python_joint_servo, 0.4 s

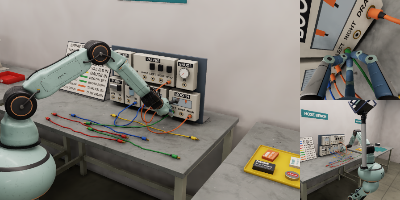R joints 31 49 83 -67 -30 -131, 674 -305 66, 82 -1 -58, -58 1 -82, 3, tips 0 -7 145, 10 4 146, -9 4 146. Torso joints 256. Base. Camera -788 -1091 748, 79 50 -35, 53 -85 1
arm.servo_j([0.540, 0.861, 1.455, -1.165, -0.516, -2.280])
arm.gripper.move(0.003)
arm.move_thumb(0.000, -0.007, 0.145)
arm.move_index(0.010, 0.004, 0.146)
arm.move_middle(-0.009, 0.004, 0.146)
torso.move(0.256)
base.move(0.000, 0.000, 0.000)

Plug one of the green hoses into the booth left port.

arm.servo_j([0.540, 0.862, 1.454, -1.166, -0.516, -2.279])
arm.gripper.move(0.015)
arm.move_thumb(0.000, -0.019, 0.146)
arm.move_index(0.016, 0.010, 0.146)
arm.move_middle(-0.016, 0.010, 0.146)
